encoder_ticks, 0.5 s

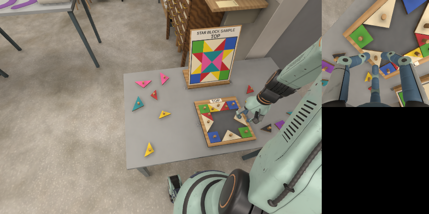R joints 39 26 124 10 26 -73, 291 -254 85, -1 0 -100, 91 42 -1, 31, tips 0 -23 147, 21 12 147, -21 12 147. Torso joints 287. Base. Head -8 60. Camera 38 201 722, 49 -7 -87, -14 -99 0
2494,2340,3460,2160,2341,1222,31,0,-23,147,21,12,147,-21,12,147,287,0,0,2048,1956,2731

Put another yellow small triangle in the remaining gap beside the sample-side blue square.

2512,2472,3178,2125,2484,1280,30,0,-23,147,20,11,147,-20,12,147,287,0,0,2048,1956,2731
